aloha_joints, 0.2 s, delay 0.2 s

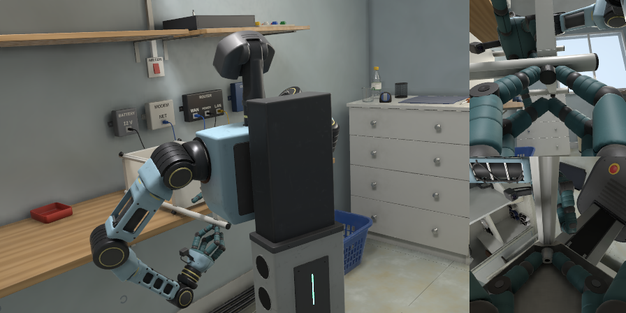R joints 110 23 -128 111 -22 44 -75, 282 35 836, -52 51 -68, 18 -71 -68, 112, tips 19 -92 115, 19 92 115, -19 12 132, -19 -13 132. L joints 26 43 -100 87 29 86 82, 257 52 789, 20 -73 65, -95 -32 -7, 11, tips 19 14 131, 19 -14 131, -19 -5 127, -19 6 128. Torso joints 593. Base. Camera -944 601 1346, 86 -46 -23, -48 -87 -8
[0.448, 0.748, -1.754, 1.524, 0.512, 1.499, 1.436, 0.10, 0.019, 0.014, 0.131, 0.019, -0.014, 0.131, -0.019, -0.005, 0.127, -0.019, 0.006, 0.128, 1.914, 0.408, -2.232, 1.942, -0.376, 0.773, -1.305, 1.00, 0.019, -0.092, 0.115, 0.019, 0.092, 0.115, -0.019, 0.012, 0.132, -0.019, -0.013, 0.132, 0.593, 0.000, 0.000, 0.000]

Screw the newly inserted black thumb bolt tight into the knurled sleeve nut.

[0.254, 0.759, -1.483, 1.527, 0.426, 1.484, 0.443, 0.00, 0.019, -0.002, 0.125, 0.019, 0.008, 0.121, -0.019, 0.007, 0.121, -0.019, -0.006, 0.121, 1.912, 0.408, -2.232, 1.937, -0.375, 0.777, -1.306, 1.00, 0.019, -0.092, 0.115, 0.019, 0.092, 0.116, -0.019, 0.000, 0.128, -0.019, -0.001, 0.128, 0.593, 0.000, 0.000, 0.000]
